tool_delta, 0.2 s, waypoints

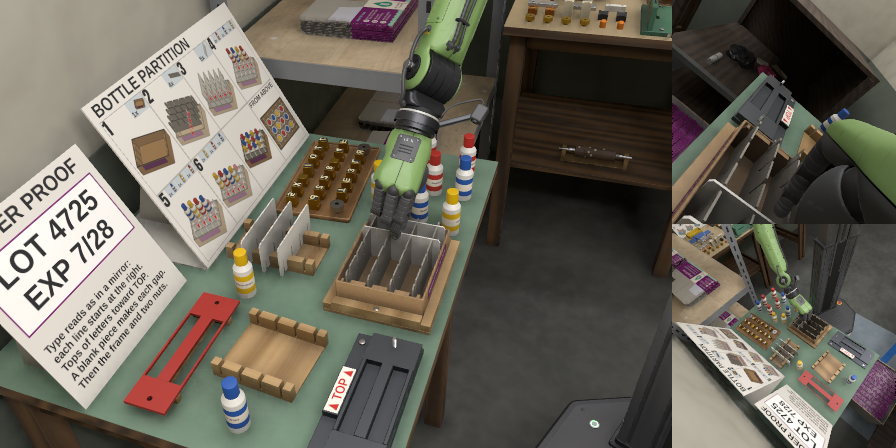R 62 611 760, -15 99 -7, -37 -12 -92, 4, tips 15 33 125, 16 60 125, 6 44 74, -10 40 66. Base. Camera 688, -3 62 78, 100 5 0

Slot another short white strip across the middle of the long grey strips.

R477506485506502494501t500500500i500500500m500500500r500500499 B500500500
